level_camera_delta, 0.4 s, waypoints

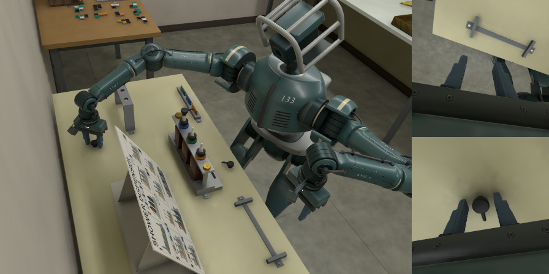R -353 977 938, 0 100 0, -97 0 25, 44. L 321 764 531, -1 100 0, -51 0 86, 44. Base. Camera 995, 6 69 72, 100 -9 0

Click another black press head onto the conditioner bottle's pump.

R500500501500500500457 B500500500
